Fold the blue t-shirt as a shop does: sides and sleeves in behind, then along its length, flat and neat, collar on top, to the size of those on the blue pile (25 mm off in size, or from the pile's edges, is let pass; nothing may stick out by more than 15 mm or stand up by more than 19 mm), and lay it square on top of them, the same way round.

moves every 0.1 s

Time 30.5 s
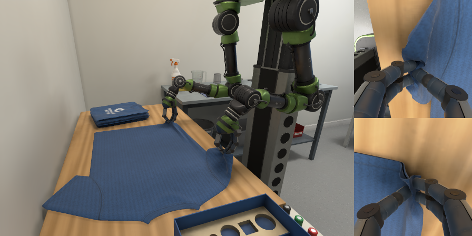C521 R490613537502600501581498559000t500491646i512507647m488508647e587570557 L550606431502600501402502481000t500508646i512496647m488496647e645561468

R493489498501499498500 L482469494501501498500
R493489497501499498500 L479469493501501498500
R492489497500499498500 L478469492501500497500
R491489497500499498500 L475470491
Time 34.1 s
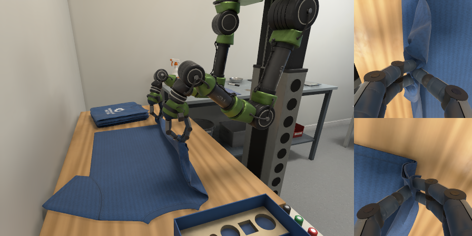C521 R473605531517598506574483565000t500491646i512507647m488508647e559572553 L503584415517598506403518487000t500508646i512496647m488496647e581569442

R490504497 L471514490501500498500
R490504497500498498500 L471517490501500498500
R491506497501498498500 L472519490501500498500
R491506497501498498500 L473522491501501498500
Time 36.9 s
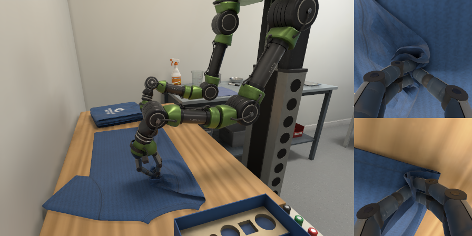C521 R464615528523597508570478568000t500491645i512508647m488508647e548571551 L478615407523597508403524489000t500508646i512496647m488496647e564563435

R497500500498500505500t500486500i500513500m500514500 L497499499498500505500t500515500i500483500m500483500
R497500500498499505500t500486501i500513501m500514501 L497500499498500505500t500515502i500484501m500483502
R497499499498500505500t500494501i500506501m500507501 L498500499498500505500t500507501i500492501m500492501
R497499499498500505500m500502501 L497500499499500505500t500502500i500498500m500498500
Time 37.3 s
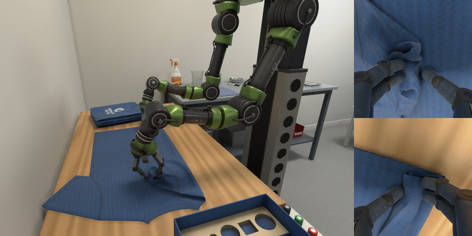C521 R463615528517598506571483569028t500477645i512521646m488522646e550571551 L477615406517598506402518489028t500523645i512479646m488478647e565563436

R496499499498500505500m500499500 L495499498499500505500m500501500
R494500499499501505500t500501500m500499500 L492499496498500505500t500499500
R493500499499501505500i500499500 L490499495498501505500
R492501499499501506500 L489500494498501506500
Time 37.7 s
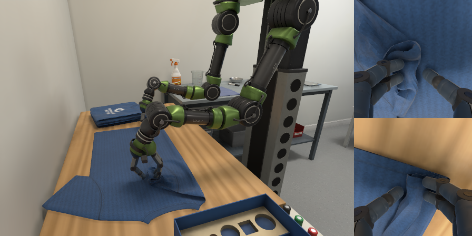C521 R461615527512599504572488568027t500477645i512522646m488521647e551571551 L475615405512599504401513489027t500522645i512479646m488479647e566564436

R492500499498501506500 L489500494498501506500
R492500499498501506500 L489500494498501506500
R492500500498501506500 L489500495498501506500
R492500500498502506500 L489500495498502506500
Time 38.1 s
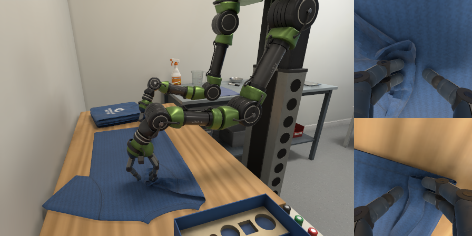C521 R458615527506600502573494568027t500478645i512521646m488521647e552571552 L471615403506600502401507490027t500522645i512479646m488479647e565563435

R492500499498502506500 L489500495498502506500
R492500499498501505500 L489500494498501505500
R492500498499501504500 L488499494499501504500
R491500498499500503500 L488500494499501503500
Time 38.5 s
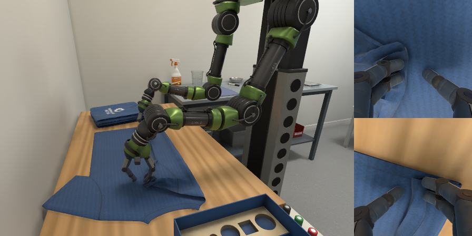C521 R455616527501600500574499567027t500478645i512521646m488521647e552571552 L467615402501600500400501491027t500522645i512479646m488479647e564563435

R490499497 L487500494
R490499497499500502500 L487500494499501502500
R490499497 L487499494
R491500498 L487499494
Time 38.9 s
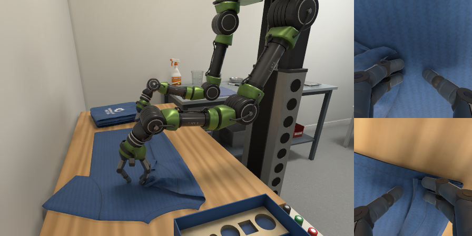C521 R452616526499600500574501567027t500478645i512521646m488521647e550571552 L463616399499600500400499492027t500522645i512479646m488479647e561561433

R491500498500500502500 L487499494500500502500
R490499498 L487499494500501502500
R490499497500500502500 L487500494
R490499497 L487498494499501502500
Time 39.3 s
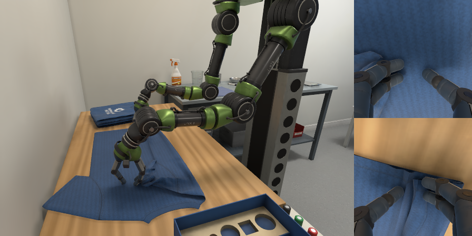C521 R448615525497600500574502567027t500478645i512521646m488521647e548570551 L458616398498600500400498493027t500522645i512479646m488479647e558559432

R492496498499500501500 L490495495
R493491498499500502500 L492491496
R494487499 L494487497
R494485499 L495486497500500501500
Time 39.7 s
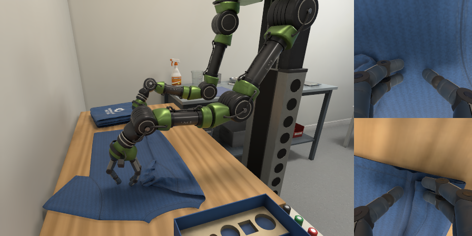C521 R446614524496600499574503567027t500478645i512521646m488521647e546570551 L455614396497600499400496493027t500522645i512479646m488479647e555557431

R494485499 L495485497
R494486499500500501500 L495486497500500502500
R496490499 L496489498
R498493500
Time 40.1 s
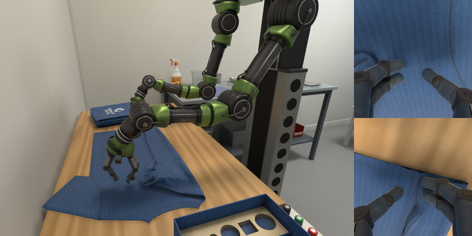C521 R444610524495600499574504567027t500478645i512521646m488521647e544570550 L453610395495600499400495493027t500522645i512479646m488479647e554556430

hold
hold
L501499500
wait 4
L502498500
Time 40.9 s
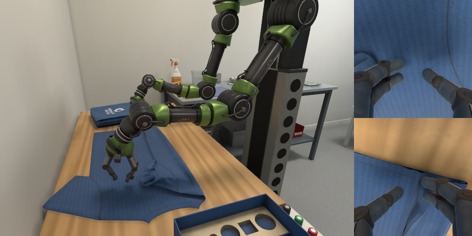C521 R443609524495600499574505567027t500478645i512521646m488521647e543569550 L453609395495600499400495493027t500522645i512479646m488479647e554556430

hold
hold
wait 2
R501498501t500491500i500509500m500509500 L503497500t500509500i500491500m500491500
R502495501t500484500i500517500m500516500 L505494500t500517500i500484500m500483500
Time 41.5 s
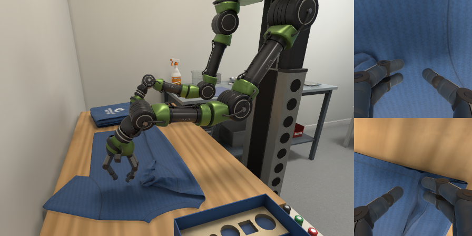C521 R443609524495600499574505567030t500476645i512522646m488523647e543569550 L453609395495600499400495493030t500524645i512477646m488477647e554556430

R503491503t500485500 L510489500t500515500i500485500m500485500
R504486504 L513484500
R504482506500499500500 L518479499
R505478507 L522475499
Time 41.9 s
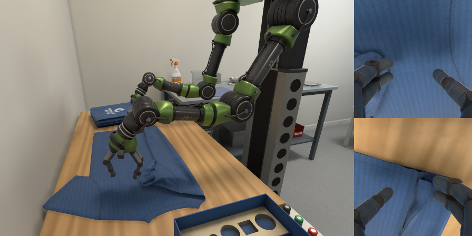C521 R444606525495600499574505567058t500462645i512537646m488537647e544570551 L456605395494600499400494493058t500538645i512463646m488463647e557558430

R506474509 L526470498
R507472509500499500500 L528467499
R507470510 L530465499
R507469510500499500500 L530465498
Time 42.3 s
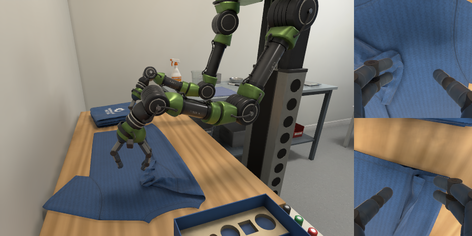C521 R446598527495600499573505568059t500461645i512538646m488537647e543569551 L464595394494600499400494493059t500539645i512463646m488463647e562561431

R507469510500499500500 L531465498
R507470510 L530465498500500499500
R507472509500499500500 L529466499
R507473509 L527468498
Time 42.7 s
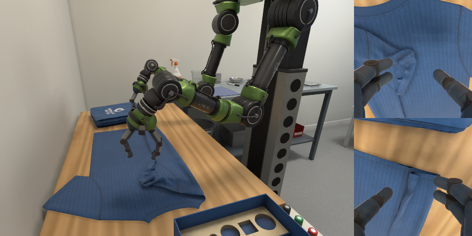C521 R448588530495600498573505568059t500461645i512538646m488537647e542569552 L473585394494600499400494493059t500539645i512463646m488463647e566563431

R506476508500499500500 L524472499
R505479507 L521476499
R504484505 L516482499
R503489504 L511487499
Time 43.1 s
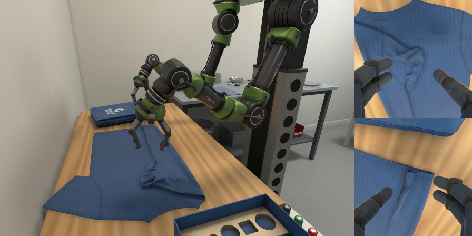C521 R449582533494600498572505569059t500461645i512538646m488537647e540569552 L480577393495600498400495493059t500539645i512463646m488463647e568563431

L507492500
hold
hold
L501499500
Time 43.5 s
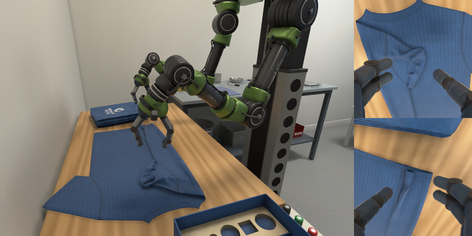C521 R449580533495600498572505569059t500461645i512538646m488537647e540569552 L482575393495600499400495493059t500539645i512463646m488463647e568564431

R501499500
hold
Rt500504500i500496500m500496500 Lt500496500i500504500m500504500
R502501500t500512500i500488500m500488500 L501501501t500488500i500512500m500512500
R502503500t500512500m500488500 L501503502t500488500m500512500
R503506499t500512500i500488500m500488500 L502508503500499500500t500488500i500512500m500512500
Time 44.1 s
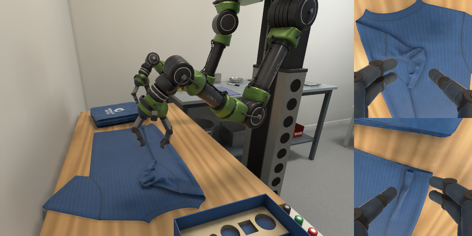C521 R450581533495600498572505569042t500470645i512529647m488529647e540569552 L481576393495600499400495493042t500530646i512471647m488471647e568564431

R503509498500501500500t500512500i500488500m500487500 L502512505t500488500i500512500m500512500
R504513497499502500500t500508500i500492500m500493500 L502516506500499501500t500497499i500502499m500502499
R504517497t500506498i500496499m500495498 L502520507500498501500t500490497i500507498m500508498
R505520496499503500500t500503500i500497500m500496500 L503524508t500498500i500502500m500502500
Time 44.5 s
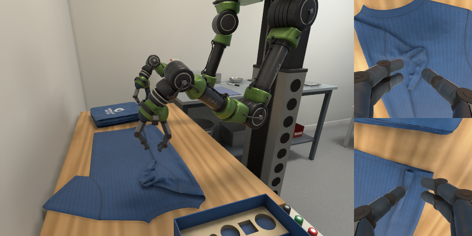C521 R450584532495600498573505568020t500481645i512519646m488518646e543569552 L482580395495600499400495492024t500520645i512479646m488480646e570565433

R506523496t500504499i500497499m500496499 L503526509500498501500t500492498i500507499m500507499
R506524495499503500500t500510497i500492498m500492498 L503529510500498501500t500501501i500500501m500501501
R506526495499503501500t500500501i500500501m500499500 L503530511500498501500t500498500i500502500m500502500
R507526495499504501500t500504499i500496499m500496499 L503531512500498501500t500492497i500506498m500507498
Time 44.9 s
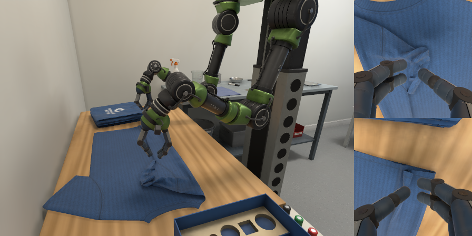C521 R452592531495600497575506566008t500488643i512514645m488512645e547570552 L482589398494600499401494490016t500516644i512483646m488484646e575567436

R507526496t500496502i500501501m500503501 L503531511500498501500t500500501i500501500m500501500
R507526496499503500500 L504530511500497502500t500496499i500504499m500504499
R506525496499503500500m500503501 L503529510t500506503i500497502m500496502
R506524495499503500500 L503528510500498501500m500497501
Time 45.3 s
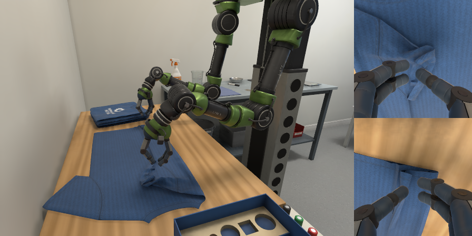C521 R453600529495600497577506563013t500485645i512515646m488514646e552571552 L483598401493600499401493487009t500513644i512486645m488487646e580569439

R505521496499503501500 L503525509500498501500
R505519496 L503522508t500502500
R504516497499502501500 L503519507
R504512498 L502514505500499501500
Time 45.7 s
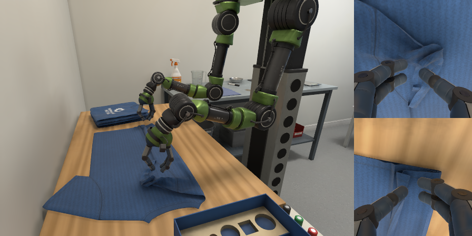C521 R455606528494600496579507561014t500484645i512515646m488515646e556572553 L483606403492600499401492485016t500517645i512484647m488484646e583570441

R502508499 L502510504
R502504499500501500500
hold
hold
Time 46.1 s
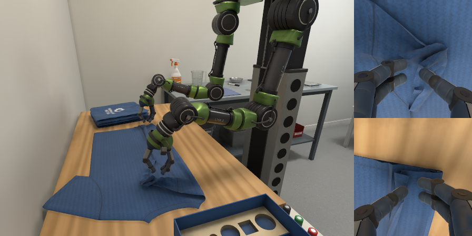C521 R455609528494600496580508560014t500484645i512515646m488515646e557572553 L484608404492600499402492485017t500517645i512484647m488484646e584570442

hold
R501505501 L500505501
R501511502 L500510501
R501515502 L500514501500500501500
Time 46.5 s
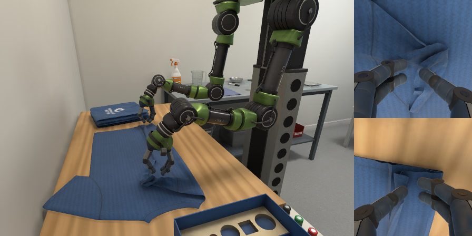C521 R455610528494600496580508560014t500484645i512515646m488515646e557572553 L484610405492600499402492485017t500517645i512484647m488484646e584570442

R501515502499500501500 L500514501
R501513501 L501513501
R501511501 L501511501
R501509501 L501509501
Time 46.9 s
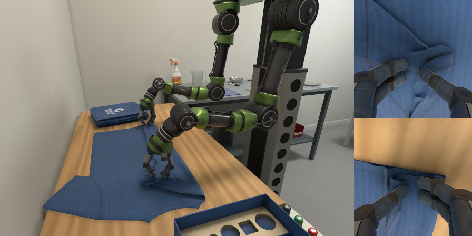C521 R455614528493600495580509560014t500484645i512515646m488515646e558572553 L483614405491600499402491485017t500517645i512484647m488484646e585570442

R501507501 L500508501
R501505501
R501503501 L501504500
hold
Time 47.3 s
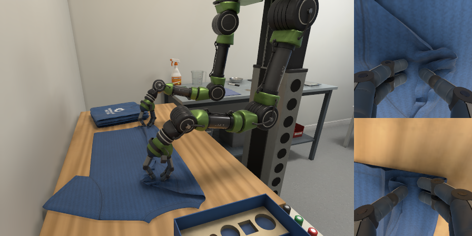C521 R455616528493600495580509560014t500484645i512515646m488515646e558572553 L483616405491600499402491485017t500517645i512484647m488484646e585570442

L501501500
hold
Ri500501501
Rm500500501
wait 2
R500501501m500501500 Lt500500501m500499501
R500502501500500501500 L500501500
hold
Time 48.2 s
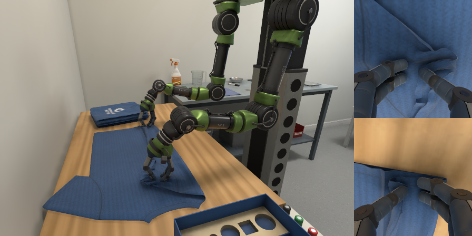C521 R455616528493600495580509560014t500484645i512514646m488515647e558572553 L483616405491600499402491485017t500517646i512484647m488484647e585570442

hold
R501502500i500502501 Lm500499500
Rt500499501
hold
Lt500500499
Rt500495500i500506501m500506501 Lt500504499i500497500m500495500
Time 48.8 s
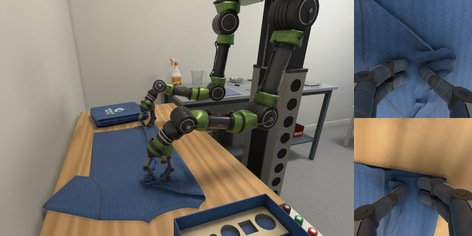C521 R455617528492600495580510560014t500484646i512515646m488515646e559572553 L483617405491600499402491485016t500517645i512484647m488484647e585570442

R500502499500500499500t500485500i500517501m500516501 L500501500t500514499i500487500m500485500
R498502499t500474499i500528500m500527500 L498501500t500525499i500475499m500474499
R498502498501500498500t500465497i500538498m500535498 L497501500500500499500t500534498i500466498m500464498
R498502498t500464495i500542496m500541496 L497501500500500498500t500535497i500457496m500457496
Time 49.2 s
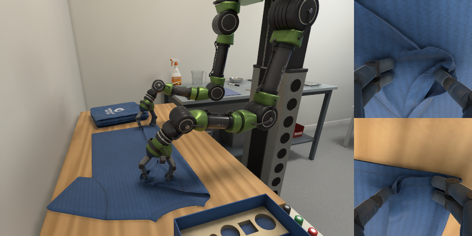C521 R454616528493600495580508560070t500454645i512541646m488540646e558572553 L482616405491600499402491485071t500546644i512459645m488458645e584570442

R498503498501500498500t500486499i500535495m500535495 L497502500t500524500i500456493m500456493
R498503498t500500501i500525495m500525495 L497502500501500498500t500514502i500460491m500460491
R498502497t500507503i500513497m500513497 L497501500t500508502i500470491m500469491
R498500497500500500500t500505502i500503500m500503500 L496499499500500499500t500505501
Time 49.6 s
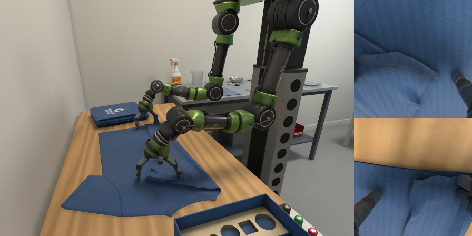C521 R453617527495600496580506560105t500447645i512570641m488569641e556572552 L481617405494600499401494485126t500567645i512412637m488411637e582570441

R498499497i500496502m500496502 L497499499500500499500i500508506m500510506
R497499498500500499500i500491503m500491503 L496499499i500520510m500522510
R497500498i500488504m500488504 L496499500i500521509m500522509
R496500497i500487504m500487504 L496499500i500513505m500513505
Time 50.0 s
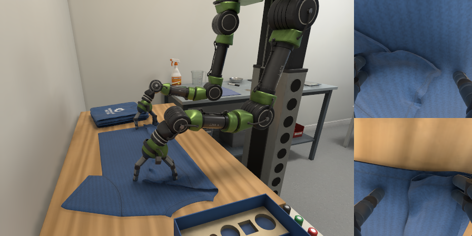C521 R452617526496600497580505560096t500449646i512562644m488562644e554571552 L480617404495600499401495485125t500569645i512427645m488428645e580569441

R497501497501500500500i500487503m500487503 L496500500500500499500i500509503m500509503
R497501497i500487502m500487502 L496500499i500507503m500507503
R497501497i500488502m500488501 L495501499i500507502
R496501497i500490501m500490501 L495501499i500506502m500505502
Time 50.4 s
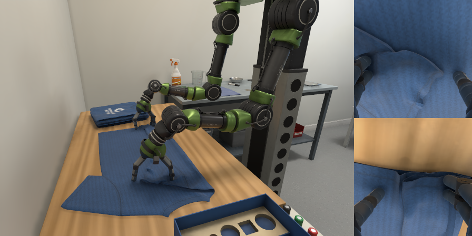C521 R451616525497600498580504560084t500449646i512550647m488550647e552571552 L479617404496600499401496485120t500569645i512432647m488432647e578568440

R496502497i500492501 L495501500
R497502497499500500500m500495500 L496501500500500500500
R497502497 L496501500
R497502497i500498500m500497500 L496501499
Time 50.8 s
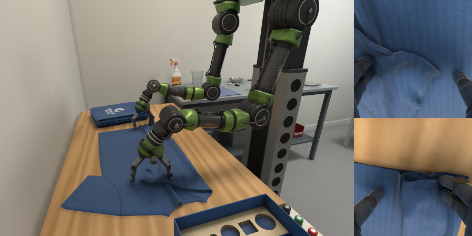C521 R450616525497600498580503560080t500449646i512546647m488546647e551571551 L477617404497600500401497485118t500569645i512434647m488434647e576568439

R497502497m500499500 L496501499
R497502497i500499500 L496501499i500502501m500502500
R497501497i500500501m500500501 L496501500
R497501497500500501500 L496501500
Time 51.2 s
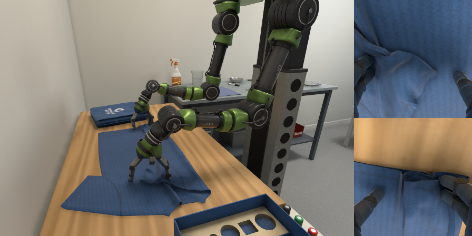C521 R449616524497600498580503560082t500449646i512548647m488548647e549571551 L476617404497600500401497485118t500569645i512433647m488434647e575567439

R497501498i500500501m500500501 L496501500500500500500i500502500m500501500
R498502498 L496501500
Ri500499500m500499500 L495501500
L495500500m500501500
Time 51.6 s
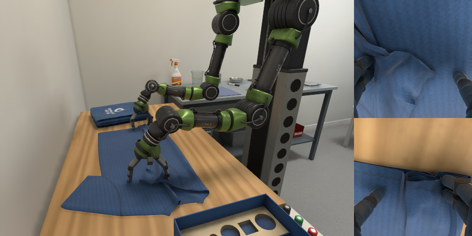C521 R448616523497600499580503560083t500449646i512549647m488550647e548571551 L474617403498600500401498485119t500569645i512433647m488433647e573567438

L495500500
Ri500499500m500499500 L496500500
Rm500498500 L496500499i500501501m500500501
Rm500498499 L496500499
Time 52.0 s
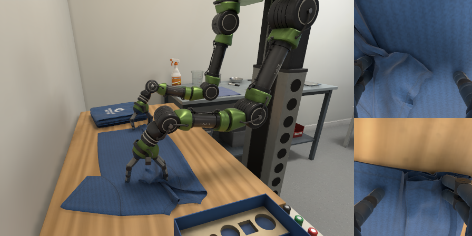C521 R448616523497600499580503560084t500449646i512550647m488550647e548571551 L473617403498600500401498485120t500569645i512433647m488432647e572566438

L496500499
L496500500i500502500
Ri500498500 L496500500
L496500500500500500500m500502500
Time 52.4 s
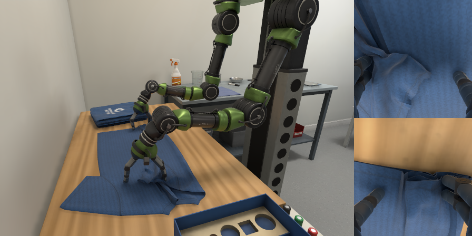C521 R448617523497600499580503560083t500449646i512550646m488549646e548571551 L472617403498600500401498485120t500569645i512433646m488432647e571566437

L497500499m500503500
Rm500499501 L498500500
L499500500
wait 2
L501500500500500501500i500501501
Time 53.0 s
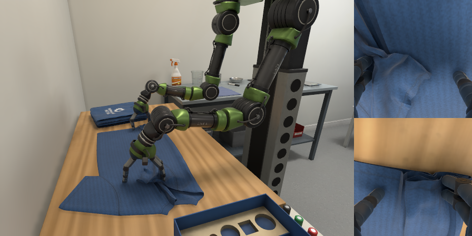C521 R448617523497600499580503560084t500449646i512550646m488549647e548571551 L471617403498600500401498485119t500569645i512433646m488433646e570565437

R502499501497500504500 L501498500499500505500m500501501
R502497501494500508500 L502495500499500509500
R503496502491500511500 L503493501498500512500
R504495502491500512500 L504493501498500513500
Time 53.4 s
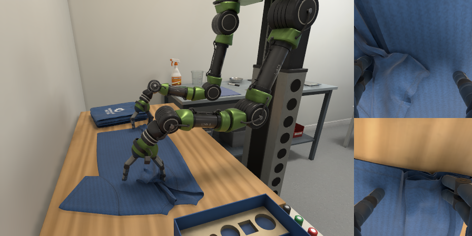C521 R449615523490599493580512559083t500449646i512550646m488549647e552571552 L471615403490599498402490485120t500569645i512432647m488432647e573567438

R504497503493500510500 L505495501498500511500
R505499503 L506497501499500507500
R505500502 L506499501i500501500m500501500
R506501502m500501500 L507501501
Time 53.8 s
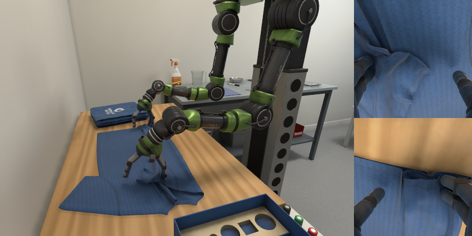C521 R449614524484598489579520559082t500449646i512548646m488548647e557572553 L472614403483598497403483485118t500569645i512434647m488434647e579569440

R507502503 L508501502
R508502504i500501501m500502500 L510501502i500499500
R509501504i500502501m500503500 L511501503i500498499m500499499
R509501504i500503501 L512501502m500498499
